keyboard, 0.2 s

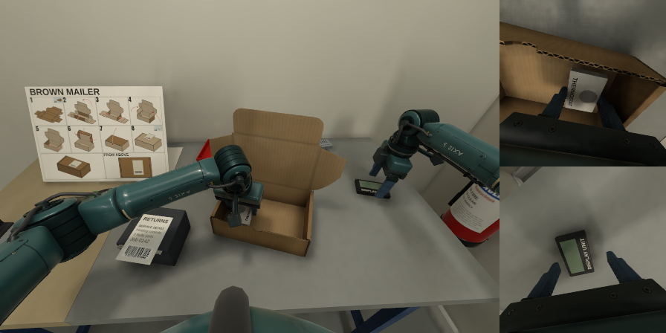R 388 460 454, -7 100 1, -25 -1 -97, 86. L -18 469 365, 7 97 25, -96 1 27, 55. Base. Head -4 41. Camera 1354, 0 66 76, 100 0 0

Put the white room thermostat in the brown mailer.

L> f10 x4
